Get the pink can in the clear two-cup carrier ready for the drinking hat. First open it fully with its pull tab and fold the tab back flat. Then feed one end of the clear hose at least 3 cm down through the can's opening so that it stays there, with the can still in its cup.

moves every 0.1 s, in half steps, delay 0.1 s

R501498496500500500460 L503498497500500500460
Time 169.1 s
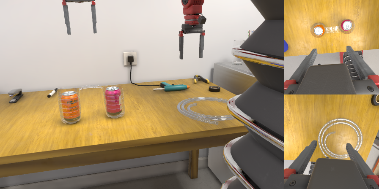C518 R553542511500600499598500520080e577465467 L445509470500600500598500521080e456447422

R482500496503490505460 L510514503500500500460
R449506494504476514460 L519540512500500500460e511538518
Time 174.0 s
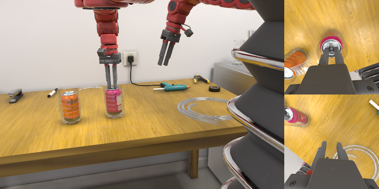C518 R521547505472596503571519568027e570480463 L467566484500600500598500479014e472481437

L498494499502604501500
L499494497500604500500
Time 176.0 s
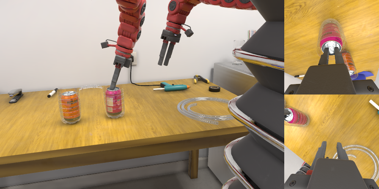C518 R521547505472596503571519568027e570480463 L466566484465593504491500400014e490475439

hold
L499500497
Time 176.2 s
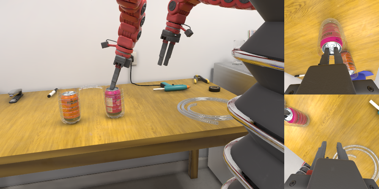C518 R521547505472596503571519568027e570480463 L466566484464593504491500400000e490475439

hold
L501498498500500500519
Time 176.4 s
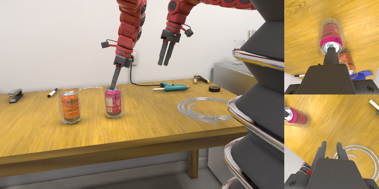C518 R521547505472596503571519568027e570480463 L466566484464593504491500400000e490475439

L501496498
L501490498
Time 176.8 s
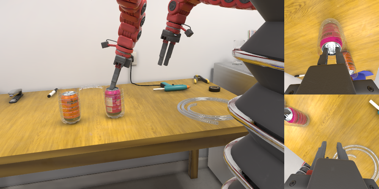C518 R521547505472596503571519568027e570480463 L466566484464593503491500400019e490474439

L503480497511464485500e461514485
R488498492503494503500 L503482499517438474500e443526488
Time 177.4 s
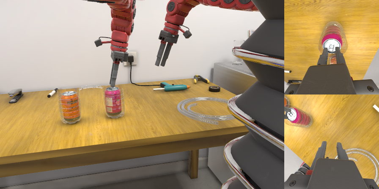C518 R516548504468595503565520573027e569482462 L467562484479598502531508405019e481477436

R380516449527448528500 L492490498504394461500
R381520447531448529500 L494492498498394461500
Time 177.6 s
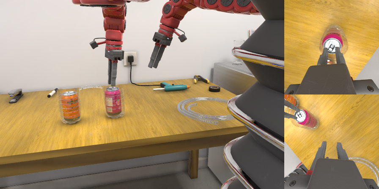C518 R505549500459591504550519584027e565487458 L466561484493600500563505423019e473480436

R381524440531448529500 L493496496491394461500e444522518
R384526442533452529500 L492496498488402465500e448498523
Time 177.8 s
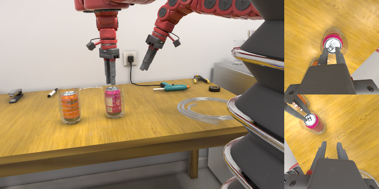C518 R495551496452588505536515592027e562490455 L465561485504600500583497444019e468483436

R388534436533454528500 L495496496485414468500
R401536441530464524500 L498492499488436477500
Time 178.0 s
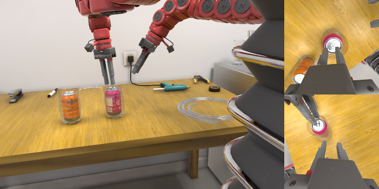C518 R486553492445583505523510597027e559495452 L464561484514599498594486469019e464482438

R422534449 L501492498492462487500
R447526462
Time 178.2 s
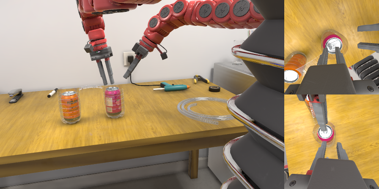C518 R478557487439579505512503599027e556498449 L464561484521598498597479486019e462482439

R471514478505496504500
hold
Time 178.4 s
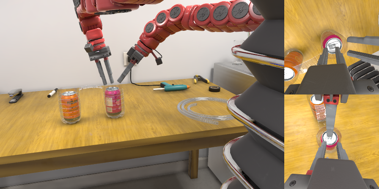C518 R474558485438578506510501599027e555499448 L464561484522597498597478490019e462482439

R499502496
hold
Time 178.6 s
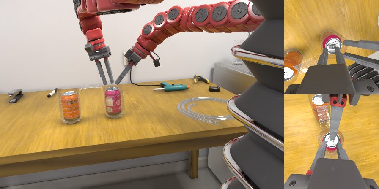C518 R472559484438578506509500600027e554499448 L464561485522597498597478491019e462482439

hold
hold
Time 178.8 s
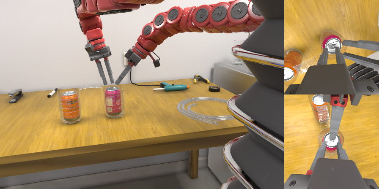C518 R472560483437578506509500600027e554499448 L464561485522597498597478491019e462482439

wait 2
L504498495
hold
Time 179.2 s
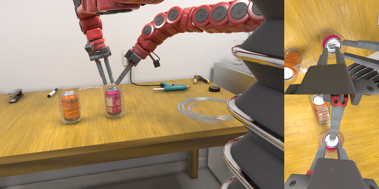C518 R472560483437578506509500600027e554499448 L464561485522597498597478491019e462482439

L502498494
hold
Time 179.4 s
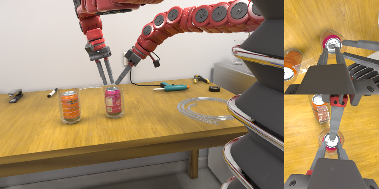C518 R472560483437578506509500600027e554499448 L464561484522597498597478491019e462482439

hold
hold
R501508498 L506504496
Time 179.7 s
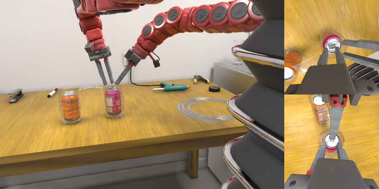C518 R472560483437578506509500600027e554499448 L464561484522597498597478491019e462482439

R499518497 L506512496
R499524496 L506518496
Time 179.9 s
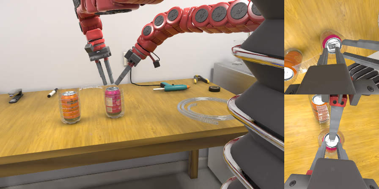C518 R472560483437578506509500600027e554500448 L464561484522597498597478491019e462482439

R503524497 L506518496
R505518497 L506516496
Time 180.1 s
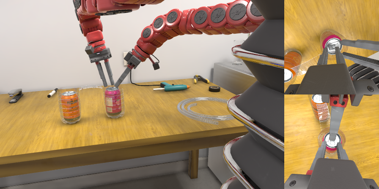C518 R472563483437578506509500600027e553501448 L464563484522597498597478491019e463484439

R505514497 L508512496
R503512497 L512506495
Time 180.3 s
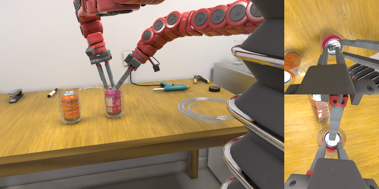C518 R472564483437578506509500600027e553502448 L464564484522597498597478491019e463484439

R499512497 L516502495
R494510498 L521502494
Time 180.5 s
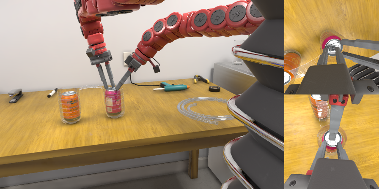C518 R472565483437578506509500600027e553503447 L465565484522598498597478491019e463484439

R492510498 L523502495501500498500
R490510499 L524500497
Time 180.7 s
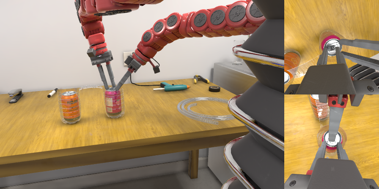C518 R472566483437578506509499600027e553503448 L465565484521598498597479491021e463484439

R489510496 L524500497
L523500499
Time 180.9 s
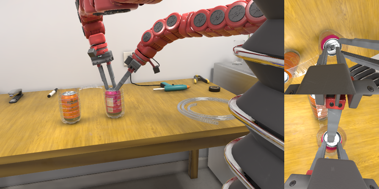C518 R472566484438578507510499600027e553503448 L466565483521598498598479492022e463484438

hold
L521500499499502496507
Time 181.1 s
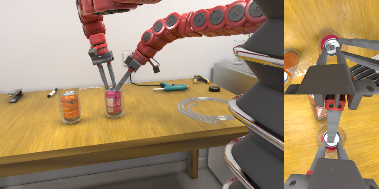C518 R472566484438578506510500600027e552503448 L466565483520598499598480492022e463484438

L521500499
hold
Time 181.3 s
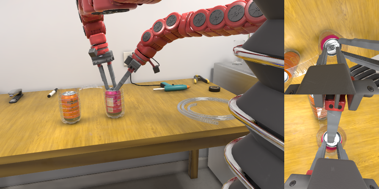C518 R472566484438578506510500600027e552503448 L466565483520598499598480492022e464484438

hold
hold
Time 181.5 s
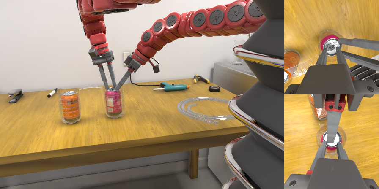C518 R472566484438578506510500600027e552503448 L466565483519598499598481492023e464484438

hold
R487510496
R485510495 L523500499
L526498498
R483510494 L526496498
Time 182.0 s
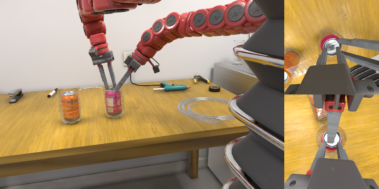C518 R472566484438578506509500600027e552503448 L466565483519598499598481492023e464484438

L528492499
R481510494 L528490499
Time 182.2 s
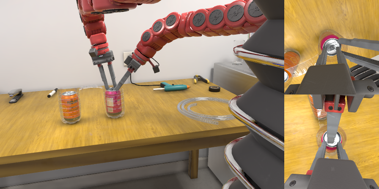C518 R472566484438578506509500600027e552502448 L466565483519598499598481492024e464483438

L530488497
L530486497
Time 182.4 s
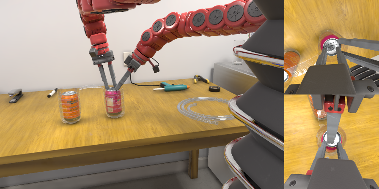C518 R472566484438579506509500600027e551502448 L467564483519598499598481492022e464483438

R489510494 L515492499
R496510494 L513490500
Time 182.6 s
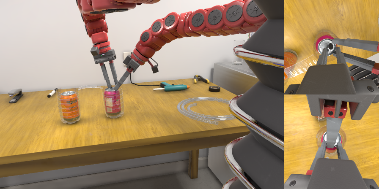C518 R471566484438578506509499600027e551503448 L468564483521598498598479492021e464483438

R498510493 L513488500500502500500
R500508494 L513486498500502506500
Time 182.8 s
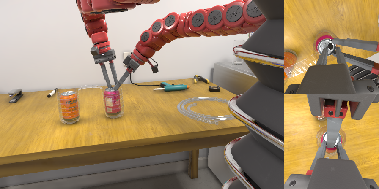C518 R471566484438578506509500600027e551503448 L468563483521598498597479492021e464483437

R502508492
R504506493 L515488501
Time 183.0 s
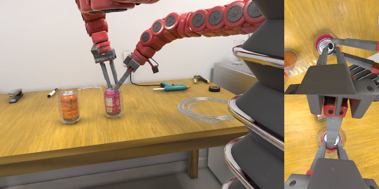C518 R471566484437578506509499600028e552503448 L468563483519598498598481492021e465481437

R504506493 L515490501502502501500
hold
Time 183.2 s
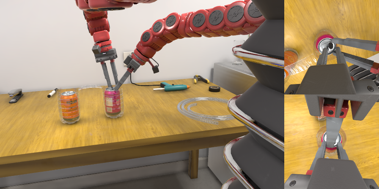C518 R472566484437578506510499600028e553503448 L469563483517598498598483492021e466480437

hold
hold
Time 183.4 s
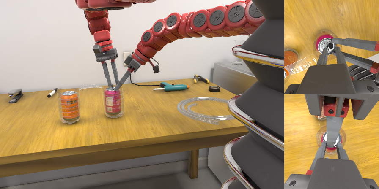C518 R472566484437578506510499600028e553503448 L469562483517599498598483491021e466480437

hold
R504494493498500499508 L500492500501502498510
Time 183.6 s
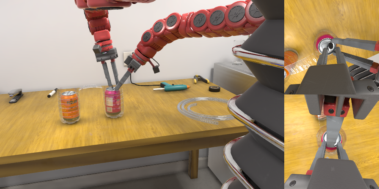C518 R472566484437578507510499600028e553503448 L469562483517599498598483491021e466480437

R511480493 L493490502501502498503
R515462492 L487484502500500500500
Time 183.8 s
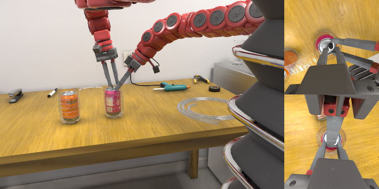C518 R472565483437578506510500600033e553503447 L469562483517598498598483491020e465480437

R520448496 L485482499501500504500
R522444497 L490482499501500511500
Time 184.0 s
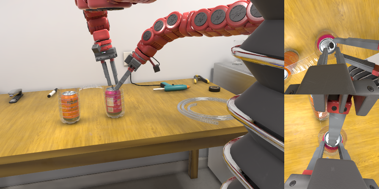C518 R473563483438578506510500600036e555501447 L468561484518598498598482491021e465479437

R523446499e518474508 L492486498503500518500
R543448518493508496500e524468516 L492490498502500520500
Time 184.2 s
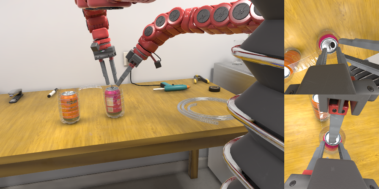C518 R474558483438578506510500600036e556498447 L467560484515599499598485491024e466477437

R566448536486516491500e531466529 L494492498503500522500e526488498
R594446554477528486500e538462540 L492492498502500520500e522500497
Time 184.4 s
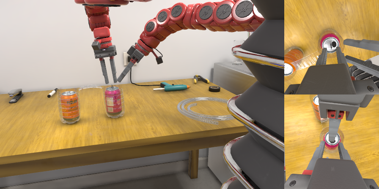C518 R476556483438578506510500599036e557497447 L466560484511599499599489491024e467476437

R610444563470538482500 L496494499503500518500e521510494
R626446566467544479500
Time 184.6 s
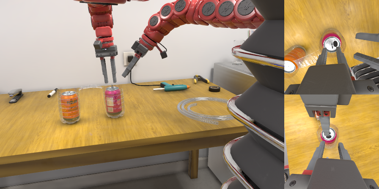C518 R482552487441580506517505599036e560494450 L466559484505600499599495491024e469475436

R633448564468548477500
R636450561470548476500
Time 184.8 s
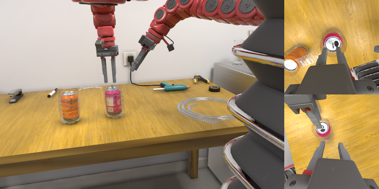C518 R492548493446584505528512595036e564491453 L465559484501600500600499491024e470476436

R633454556472548476500
R599468538478536482500
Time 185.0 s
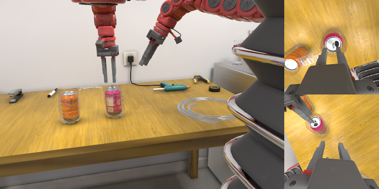C518 R502543498452588505541518589036e567487456 L465559484500600500600500491024e470476435

hold
hold
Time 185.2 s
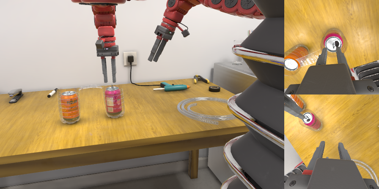C518 R511541502457590504553521582036e571484459 L465559484500600500600500491024e470476435

hold
hold
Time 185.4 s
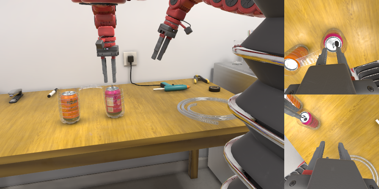C518 R514540503459591504556522580036e571483460 L465559484500600500600500491024e470476435

hold
hold
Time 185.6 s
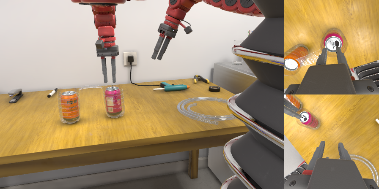C518 R514540503459591503556522580036e571482461 L465559484500600500600500491024e470476435

hold
L504498501
hold
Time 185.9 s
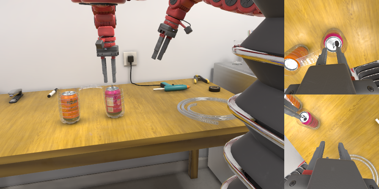C518 R514540503459591503556522580036e571482461 L465559484500600500600500491024e470476435

hold
L503496499
